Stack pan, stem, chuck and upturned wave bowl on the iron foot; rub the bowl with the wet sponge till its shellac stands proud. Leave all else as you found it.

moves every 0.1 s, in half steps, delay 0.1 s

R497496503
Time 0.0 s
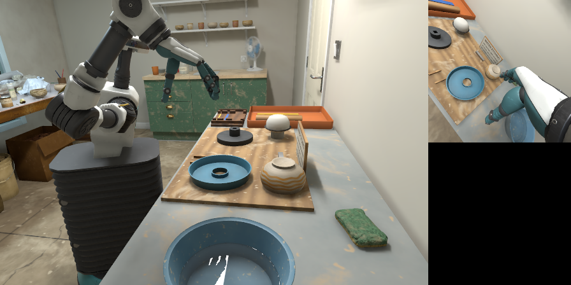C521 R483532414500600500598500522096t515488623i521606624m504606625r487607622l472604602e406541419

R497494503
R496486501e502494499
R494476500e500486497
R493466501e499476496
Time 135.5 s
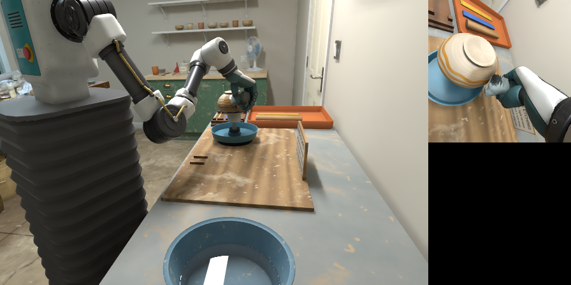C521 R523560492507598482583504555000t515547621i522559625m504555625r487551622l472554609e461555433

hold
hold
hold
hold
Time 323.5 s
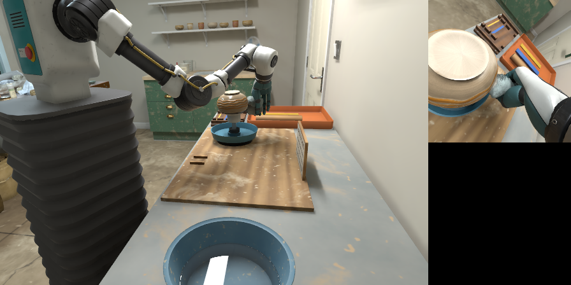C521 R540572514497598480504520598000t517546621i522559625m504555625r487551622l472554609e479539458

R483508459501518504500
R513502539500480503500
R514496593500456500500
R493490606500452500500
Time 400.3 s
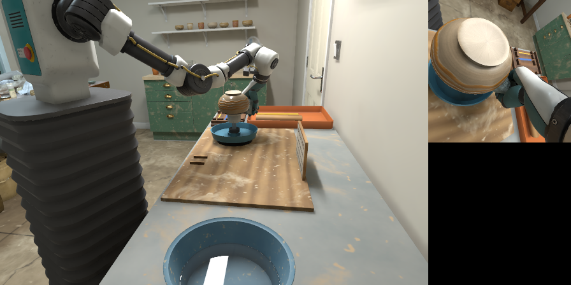C521 R537574523517598487437521575000t515547620i523559625m504557625r488553621l473555609e480531473

R437492567502458499500
R424488549500462500500
R474490509502488499500
R538496473502518499500
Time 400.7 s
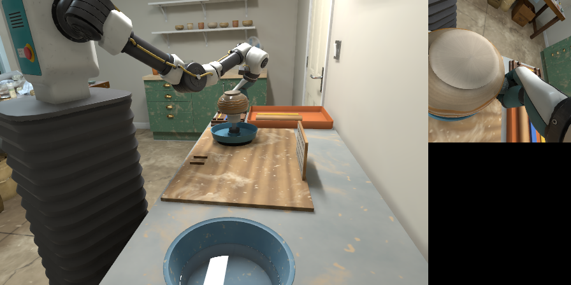C521 R526573535520598491421521558000t515547620i523559625m504557625r488553621l473555609e475530481

R567494443503538497500
R555490435505540496500
R516484481508512493500
R474478546509478492500
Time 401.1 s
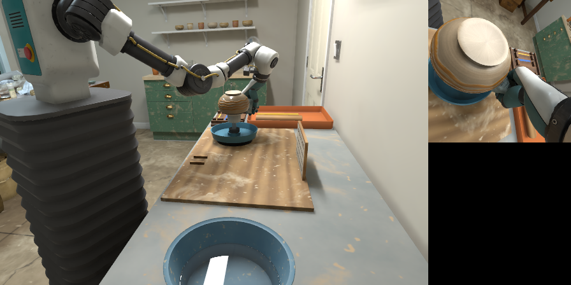C521 R537573524519598489436521574000t515547620i523559625m504557625r488553621l473555609e480531473

R436468570511462491500
R425462554509466489500
R472466511511490491500
R535466473512516490500
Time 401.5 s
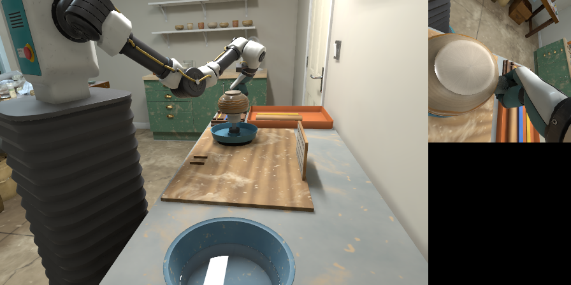C521 R526566537528596502423521560000t515547620i523559625m504557625r488553621l473555609e474535477

R564468443512532490500
R551470433512536490500
R524480451508526493500
R505488475503514497500
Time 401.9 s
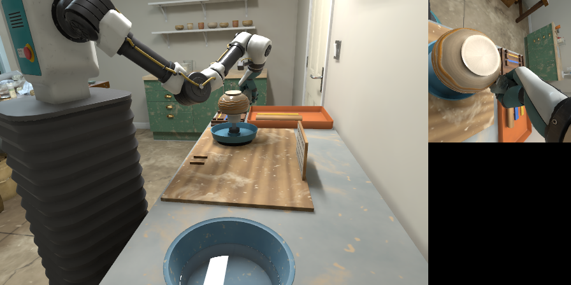C521 R537561526534594503438520576000t516547620i523559625m504557625r488553621l473555609e479536466

hold
R496498498500502500500
hold
hold
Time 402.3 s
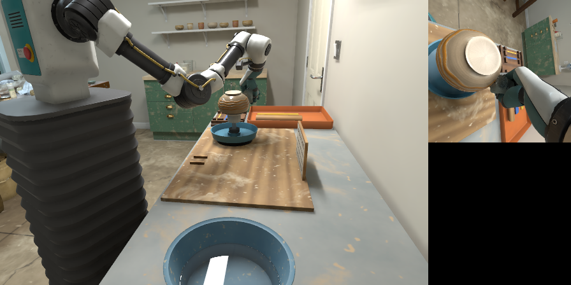C521 R537561524534594502442520579000t516547620i523559625m504557625r488553621l473555609e479538462

hold
R497496497
R494498502500498500500
R475510524495482504500
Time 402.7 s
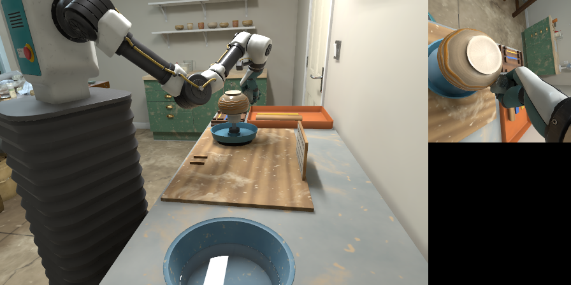C521 R538561524534594502442520579000t516547620i523559625m504557625r488553621l473555609e479538461

R457522545489468509500
R468518533491486508500
R491506502495516504500
R510498475497540503500
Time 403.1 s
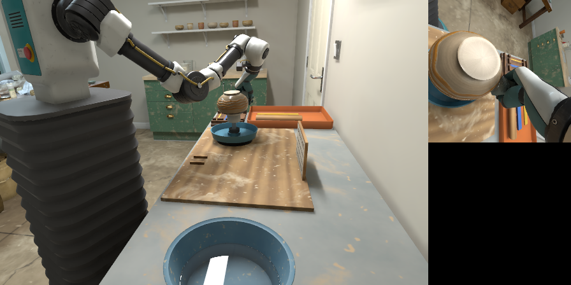C521 R533565530529596499435521573000t515547620i523558625m504557625r488553621l473555609e477537469

R517496464498550504500
R516496460498558504500
R512496458498560504500
R506496455498562504500
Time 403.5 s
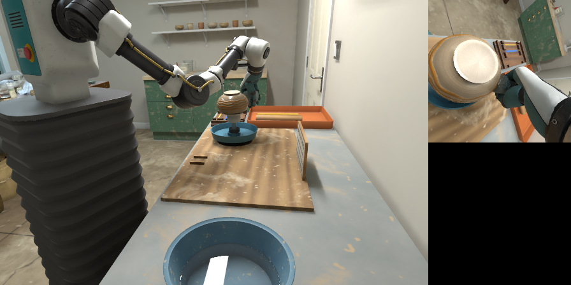C521 R536564523524596489462520590000t516547620i523559625m504557625r488553621l473555609e477539464

R502496453498562504500
R498496457501560504500
R495496460503556503500
R492496462504548502500
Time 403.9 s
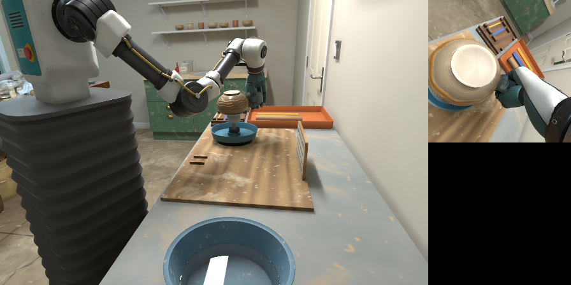C521 R537564514513597480503520598000t516547620i522559625m504557625r488553621l473555609e476542454

R491496468503540500500
R499494480503526500500
R505494490
R507494496
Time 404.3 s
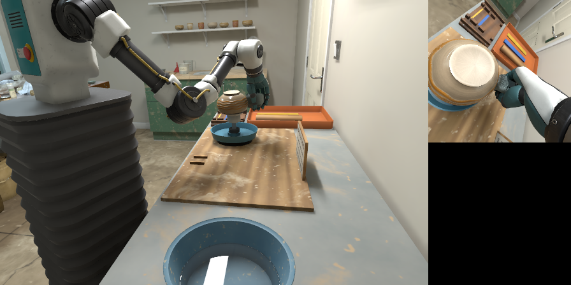C521 R536564508507598480527518595000t516547621i522559625m504557624r488553621l473555609e475545446

R506494498
R503494497
Rt503519490
hold
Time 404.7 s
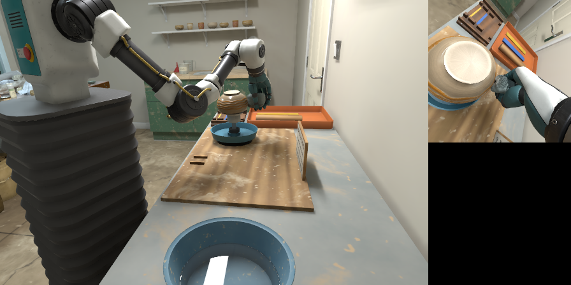C521 R538564508507598480527518595000t516547621i523559625m504557624r488553621l473555609e476544446

hold
hold
hold
R496496501
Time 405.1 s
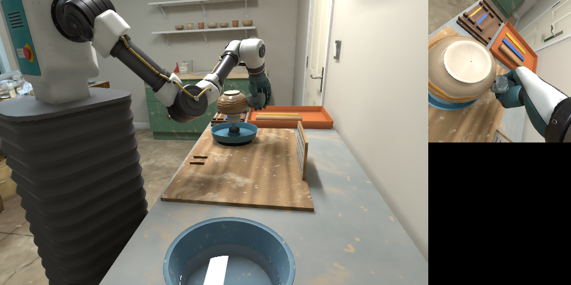C521 R538564508507598480527518595000t516547621i523559625m504557624r488553621l473555609e476544446

hold
R496496501
hold
hold
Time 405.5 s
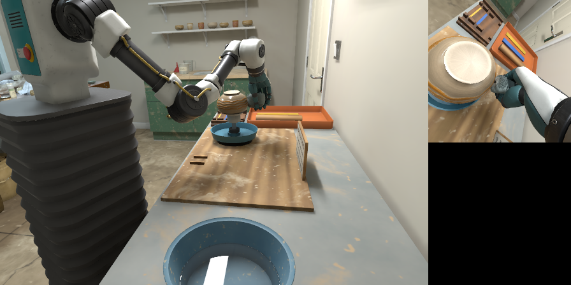C521 R538564508507598480527518595000t516547621i523559625m504557624r488553621l473555609e476544446

R519490497505498496500
R540484497510494494500
R548480504528486489500
R543480513541478483500
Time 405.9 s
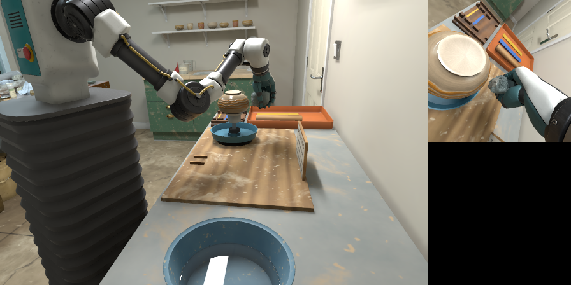C521 R544562509510598486524511596000t516547621i523559625m504557624r488553621l473555609e479542445

R533480514548476480500
R524480516551474480500
R513482515551474480500
R506484516551474480500
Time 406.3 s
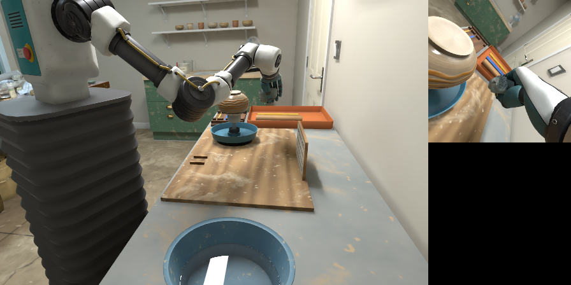C521 R551558513523595522505476597000t516547621i523559625m504557624r488553621l473555609e482537429

R498486513550476481500
R492486509545478482500
R488486508542480485500
R481486508541480486500
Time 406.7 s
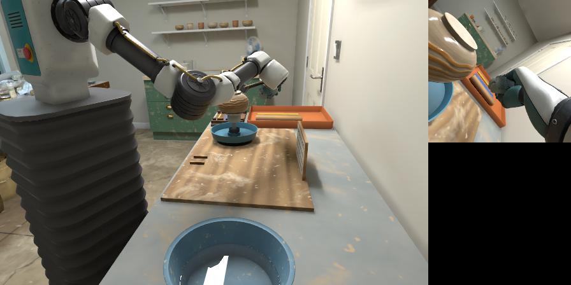C521 R551556517528578556485446583000t516547621i523559625m504557624r488553621l473555609e484532418

R477488507539480485500
R474490506537480484500
R475488505531484487500
R480488504522490492500
